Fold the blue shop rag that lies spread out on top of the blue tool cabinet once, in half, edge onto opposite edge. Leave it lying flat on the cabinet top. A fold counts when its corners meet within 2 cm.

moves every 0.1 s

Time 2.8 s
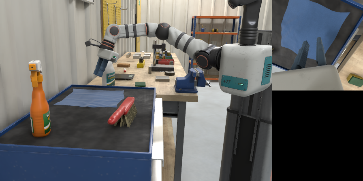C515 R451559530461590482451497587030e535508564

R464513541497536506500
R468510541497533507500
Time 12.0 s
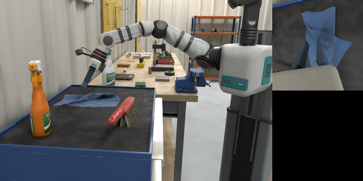C515 R446566500456588483484511598030e528505540

R524503517512490497500
R519503513509492497500
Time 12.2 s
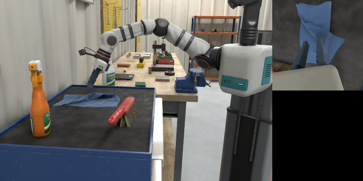C515 R450566504459590487477504597030e530503543

R512502508506495498500
R506501504
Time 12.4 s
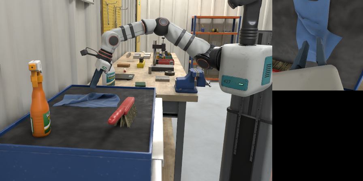C515 R452567505460591489474501597030e530502544

R503500501
R502499500501500500500
